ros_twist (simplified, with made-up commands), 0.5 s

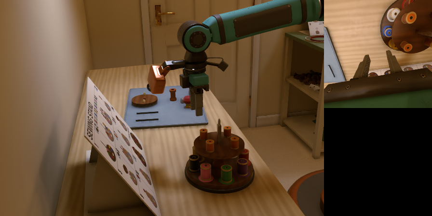R 654 -211 161, 0 1 -100, 29 96 1, 42. Camera 1229 633 601, -44 -81 -39, -87 50 -6

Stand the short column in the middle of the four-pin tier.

twist: {linear: {x: -0.086, y: -0.214, z: -0.016}, angular: {x: 0.00, y: 0.01, z: -0.06}}
gripper: {position: 0.042}
